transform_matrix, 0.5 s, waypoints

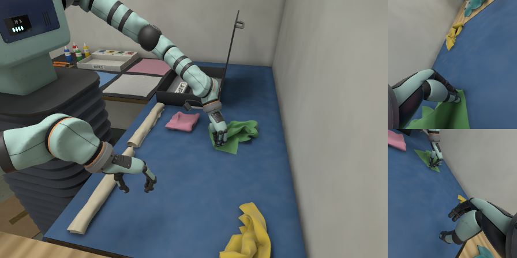R 439 -216 102, 2 1 -100, 91 42 2, 34, tips 13 16 104, 18 63 105, 4 63 105. L 584 100 18, 2 -1 -100, -73 68 -3, 0, tips 11 -32 106, 14 -43 106, 4 -43 106. Base. Camera 662 -528 527, -21 79 -58, 97 25 0
right matrix: -0.421 0.907 0.018 0.439 0.907 0.421 0.006 -0.216 -0.002 0.019 -1.000 0.102; gripper: 0.034; thumb: 0.013 0.016 0.104; index: 0.018 0.063 0.105; middle: 0.004 0.063 0.105
left matrix: -0.678 -0.734 0.022 0.584 -0.735 0.678 -0.013 0.100 -0.005 -0.025 -1.000 0.018; gripper: 0.000; thumb: 0.011 -0.032 0.106; index: 0.014 -0.043 0.106; middle: 0.004 -0.043 0.106
base: 0.000 0.000 0.000

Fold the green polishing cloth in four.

right matrix: -0.416 0.909 0.018 0.439 0.910 0.416 0.005 -0.215 -0.003 0.019 -1.000 0.102; thumb: 0.013 0.016 0.105; index: 0.018 0.062 0.105
left matrix: -0.678 -0.735 0.017 0.582 -0.735 0.678 -0.008 0.068 -0.006 -0.018 -1.000 0.018; thumb: 0.015 -0.054 0.099; index: 0.016 -0.029 0.100; middle: 0.004 -0.035 0.103
